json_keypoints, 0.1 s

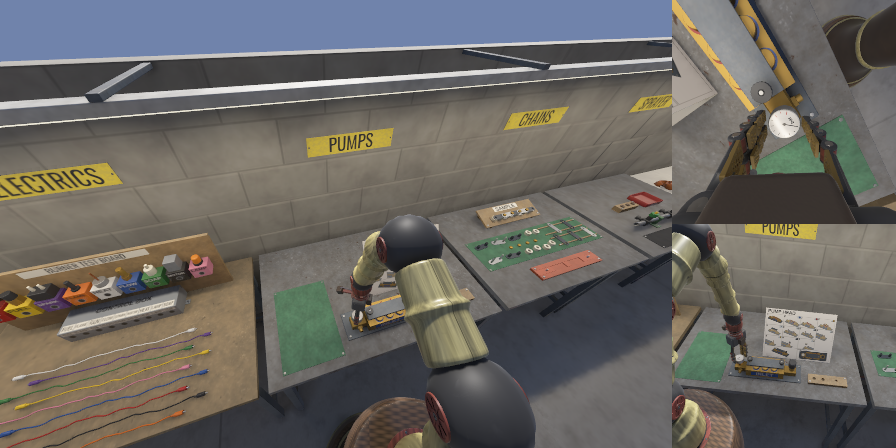R 500 132 101, 0 -1 -100, -99 16 0, 57. Base. Camera 61 199 1058, 72 5 -69, 7 -100 0
{"arm": {"points": [500.1, 133.2, 221.3, 538.4, 126.1, 101.4, 462.3, 138.5, 101.2]}, "base": [0.0, 0.0, 0.000]}

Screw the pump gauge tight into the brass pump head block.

{"arm": {"points": [499.7, 133.3, 230.5, 541.5, 126.1, 110.5, 457.8, 140.5, 110.5]}}
